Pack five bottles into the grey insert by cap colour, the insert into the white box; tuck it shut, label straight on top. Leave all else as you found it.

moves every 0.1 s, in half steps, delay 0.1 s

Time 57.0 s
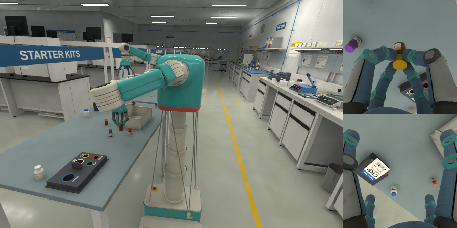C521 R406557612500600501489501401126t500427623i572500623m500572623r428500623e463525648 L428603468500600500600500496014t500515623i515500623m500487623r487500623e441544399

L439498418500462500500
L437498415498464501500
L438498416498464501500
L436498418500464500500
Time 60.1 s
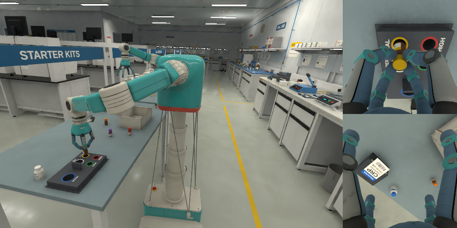C521 R406557612500600501489501401126t500427623i572500623m500572623r428500623e463525648 L397614427501600500583500556014t500515623i515500623m500487623r487500623e454541387

L502508499i490501495m499512494r512501494
L502508499i489501495m499512494r512501494
L502510499i489501495m499512494r512501494
L502508499i490502495m499512494r512502494
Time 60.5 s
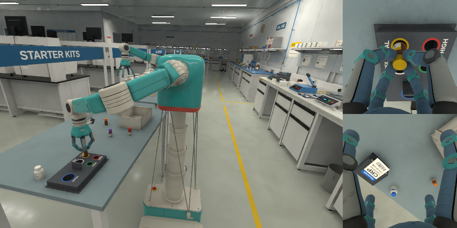C521 R406557612500600501489501401126t500427623i572500623m500572623r428500623e463525648 L397617426501600500583500556014t500515623i515500623m500487623r487500623e453541387

L503508500i489502495m499512494r512502494
L503508500i489502495m499512494r512502494
L502508499i489502495m499512494r512502494
L502508499i489502495m499512494r512502494
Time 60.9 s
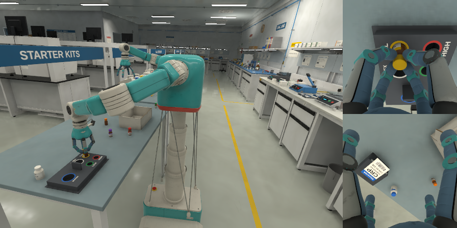C521 R406557612500600501489501401126t500427623i572500623m500572623r428500623e463525648 L397619426501600500583500556014t500515623i515500623m500487623r487500623e453542387

L500510500i489502495m499512494r512502494
L501510502i489502495m499512494r512502494
L503508500i489502495m499512494r512502494
L502504499i489502495m499512494r512502494
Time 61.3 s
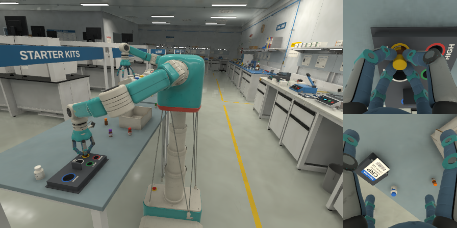C521 R406557612500600501489501401126t500427623i572500623m500572623r428500623e463525648 L397622426501600500583500556014t500515623i515500623m500487623r487500623e453544388

L502500499i489502495m499512494r512502494
Li489502494m499513493r513502493
Lt500491496i488502494m499514493r514502493
Li487502493m499514492r515502492
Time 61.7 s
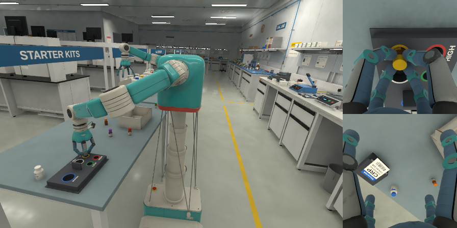C521 R406557612500600501489501401126t500427623i572500623m500572623r428500623e463525648 L397623426501600500583500556014t500515623i515500623m500487623r487500623e453544388

R510498503 Lt500496498i494501497m500507497r507501497
R520500507500502500500e520486517 Lt500501500i501500500m500499500r499500500
R542504516500504500500e544466532 L502496499t500502500i502500500m500498500r498500500e500502500
R565506527500508500500e567466543 L502494499t500503500i503500500m500497500r497500500e502500499
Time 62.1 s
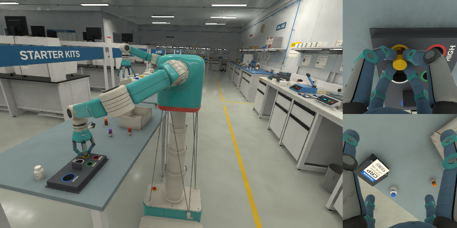C521 R408557612500600501489501401126t500427623i572500623m500572623r428500623e465524650 L397623426501600500583500556015t500515623i516500623m500487623r487500624e453544388

R583510535500510500500e585476547 L503486500t500504500i504500500m500496500r496500500e499492498
R594514540498510501500 L501476502t500508500i508500500m500490500r490500500
R597514543498510501500 L505460506t500516500i516500500m500482500r482500500
R598512542499512498500 L510438513t500513500
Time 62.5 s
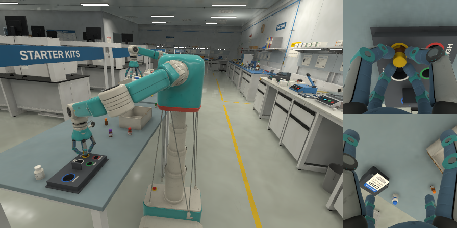C521 R424560619499600501483501402126t500427623i572500623m500572623r428500623e483518660 L397620426501600500583500556025t500521623i520500623m500482623r482500623e453543388

R598512542499512498500 L525444534i509500500
R598514542500512500500 L546470563
R598514542500512500500 L557490580
R595512541499512498500 L559496583
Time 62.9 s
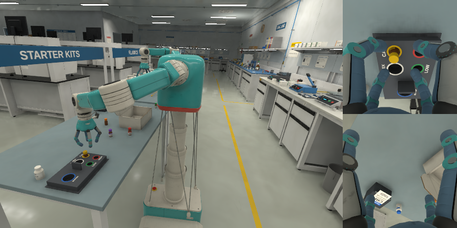C521 R445563629499600501474500403126t500427623i572500623m500572623r428500623e508507664 L402611434500600500583500556053t500533623i533500623m500467623r467500623e454539386

R593512541499510498500 L560498585
R586512539500510500500e590426446 L562498584
R567508530500508500500 L559496583
R544504519500506500500 L559496586
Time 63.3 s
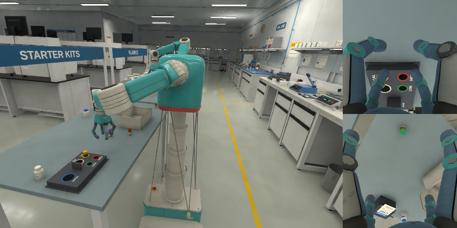C521 R465566637500600500467500406126t500427623i572500623m500572623r428500623e531489655 L415611452500600499583500556054t500534623i533500623m500466623r466500623e450543390

R523502511 L555496588e463528547
R509500506 L554494587
R501498502500500500500 L549490586
L545486591
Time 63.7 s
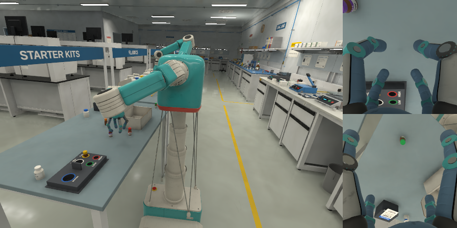C521 R471567640500600500465500407126t500427623i572500623m500572623r428500623e537484650 L427610471500600499583500556054t500534623i533500623m500466623r466500623e442550400

L537482590
L528480581
L518480564
L511486542
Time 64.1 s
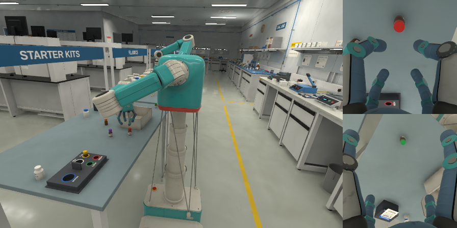C521 R471567640500600500464500407126t500427623i572500623m500572623r428500623e537484650 L435606492500600499583500556054t500534623i533500623m500466623r466500623e433556421

L507492522
hold
hold
hold
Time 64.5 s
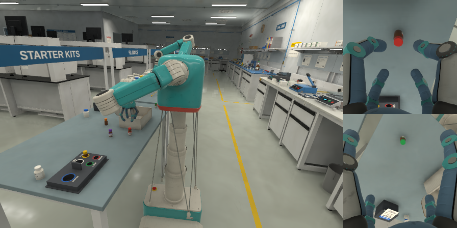C521 R471567640500600500464500407126t500427623i572500623m500572623r428500623e537484650 L436605496501600499583500556054t500534623i533500623m500466623r466500623e432557424

hold
R503498500
R503496500 L500498500
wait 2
L500500500m500502499r502500499
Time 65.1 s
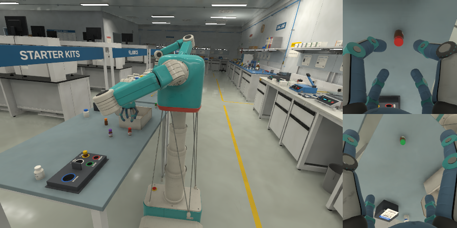C521 R471567640500600500464500407126t500427623i572500623m500572623r428500623e537484650 L436605496501600500583500556054t500534623i533500623m500466623r466500623e432557424

L500510500t500495500i496500500m500506499r506500499
L500524500m500505500r505500500
L500542500t500495500i496500500m500504500r504500500
L500552500t500496500i496500500m500503500r503500500
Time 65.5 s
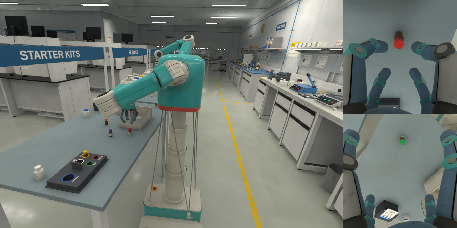C521 R471567640500600500464500407126t500427623i572500623m500572623r428500623e537484650 L436609496501600499583500556045t500529623i530500623m500471623r471500623e432558424

L500550500t500497499i496500499m500504499r504500499
L500544500t500499500i498500500m500502500r502500500
L500536500t500497499i495500499m500505499r505500499
L502526499t500500501i500500501m500500501r500500501e504506499
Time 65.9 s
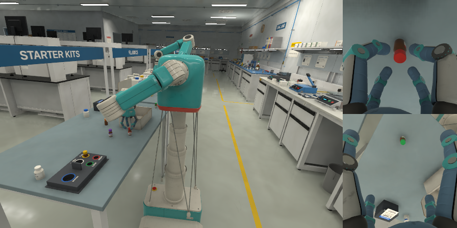C521 R471567640500600500464500407126t500427623i572500623m500572623r428500623e537484650 L436620496501600499583500556039t500526623i527500622m500474623r474500623e435563424

L502512499t500497499i496500499m500504499r504500499
Lt500501501i501500501m500498501r498500501
hold
hold
Lt500501500m500499500r499500500
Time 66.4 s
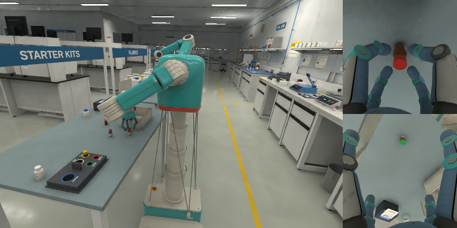C521 R471567640500600500464500407126t500427623i572500623m500572623r428500623e537484650 L436623496501600500583500556038t500526623i526500623m500474623r474500623e436564424

Lt500495500i496500500m500505500r505500500
Li495500500
Lt500495500i495500500m500505500r505500500
Lt500494500i494500500m500506500r506500500
Lt500495500i494500500m500505500r506500500
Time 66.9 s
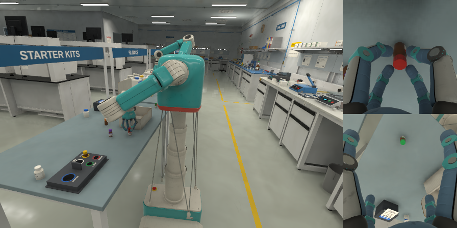C521 R471567640500600500464500407126t500427623i572500623m500572623r428500623e537484650 L436623496501600500583500556028t500521623i521500623m500479623r479500623e436564424

Lt500495500i494500500m500506500r506500500
Lt500495500i494500500m500506500r506500500
Lt500495500i494500500m500506500r506500500
Lt500498500m500502500r504500500
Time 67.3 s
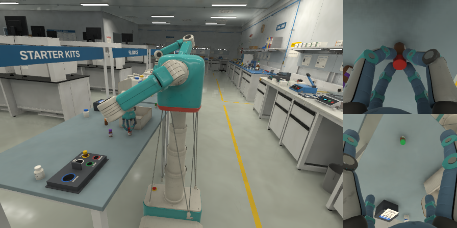C521 R471567640500600500464500407126t500427623i572500623m500572623r428500623e537484650 L436623496501600500583500556016t500514624i515500624m500485624r485500624e436564424

Lt500495497i493500496m500507496r507500496
Lt500491495i487500492m500514492r513500492
Lt500488493i482500489m500518489r518500489
Li483500490m500517490r517500490
L501484502m500516491
L500466500r516500491
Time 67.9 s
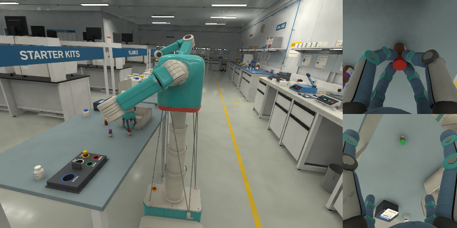C521 R471567640500600500464500407126t500427623i572500623m500572623r428500623e537484650 L436623496501600500583500556013t500513623i514500623m500486623r487500623e436564424

L499440498
L498420491
L488420464
L477434435
